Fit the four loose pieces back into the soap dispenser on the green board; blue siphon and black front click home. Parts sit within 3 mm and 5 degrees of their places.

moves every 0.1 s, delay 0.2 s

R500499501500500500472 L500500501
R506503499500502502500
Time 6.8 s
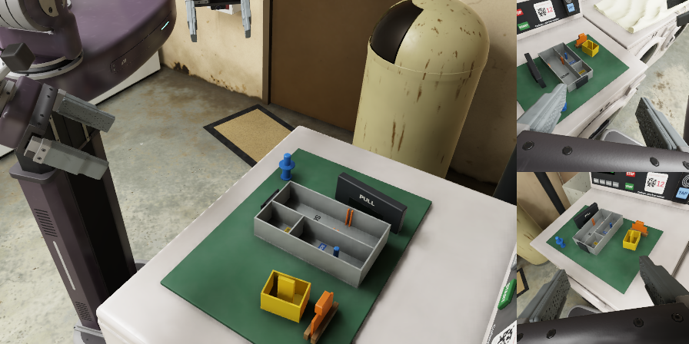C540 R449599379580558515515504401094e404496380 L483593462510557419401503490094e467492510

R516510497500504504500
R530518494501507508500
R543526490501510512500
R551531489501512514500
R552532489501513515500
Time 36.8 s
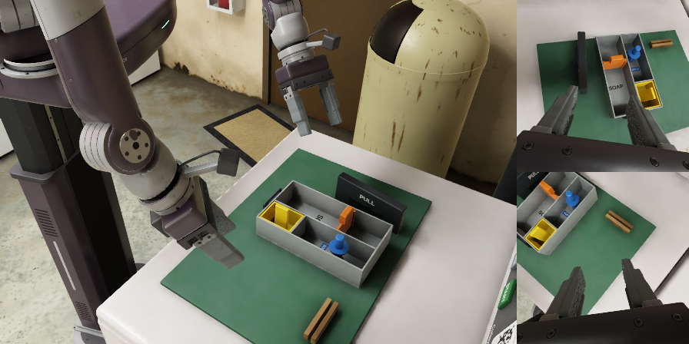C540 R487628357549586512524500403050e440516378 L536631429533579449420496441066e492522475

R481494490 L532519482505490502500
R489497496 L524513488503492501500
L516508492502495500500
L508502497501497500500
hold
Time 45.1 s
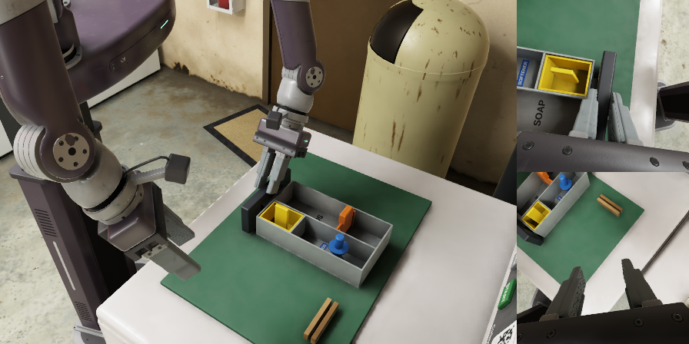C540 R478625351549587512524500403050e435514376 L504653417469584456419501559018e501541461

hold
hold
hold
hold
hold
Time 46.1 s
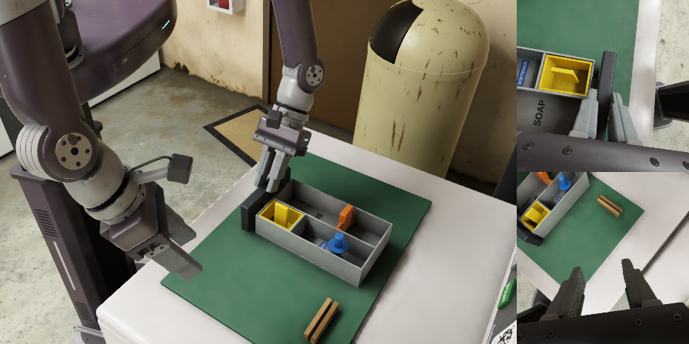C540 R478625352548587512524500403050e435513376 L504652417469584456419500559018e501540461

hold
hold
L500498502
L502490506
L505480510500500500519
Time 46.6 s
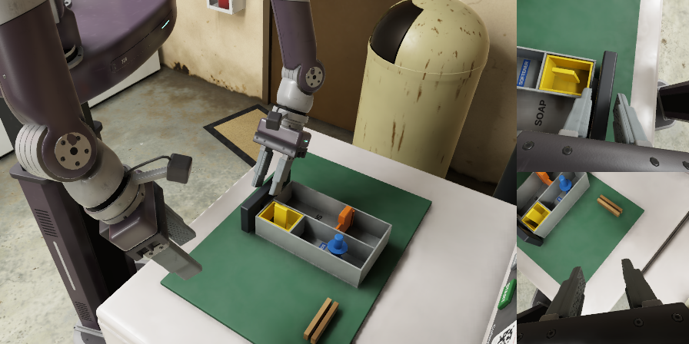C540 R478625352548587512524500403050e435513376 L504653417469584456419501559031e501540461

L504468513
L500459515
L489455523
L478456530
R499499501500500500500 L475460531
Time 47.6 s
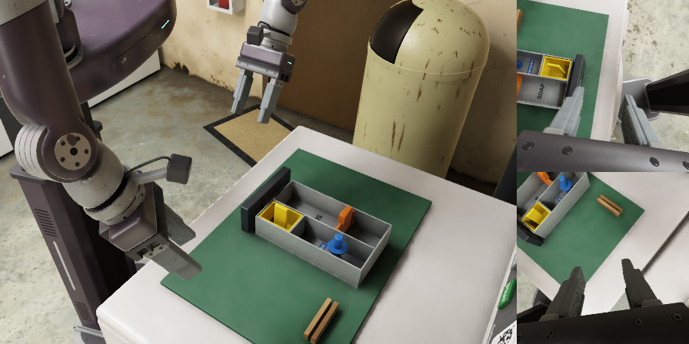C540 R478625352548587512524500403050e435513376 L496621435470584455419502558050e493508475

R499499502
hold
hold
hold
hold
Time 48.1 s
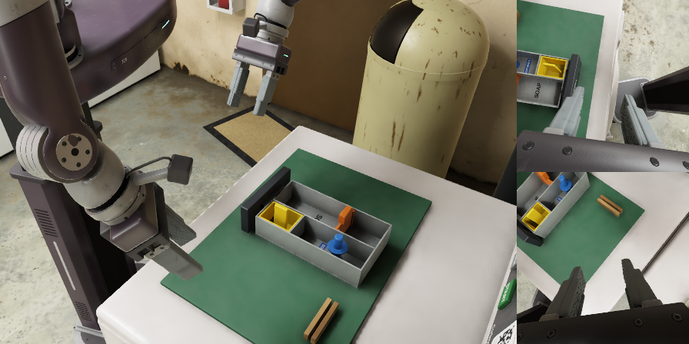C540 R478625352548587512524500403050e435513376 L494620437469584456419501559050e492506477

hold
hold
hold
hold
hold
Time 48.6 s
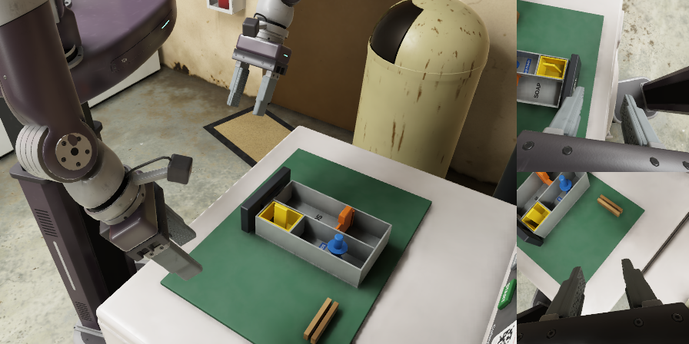C540 R478625352548587512524500403050e435513376 L494620437469584456419501559050e492506477

done
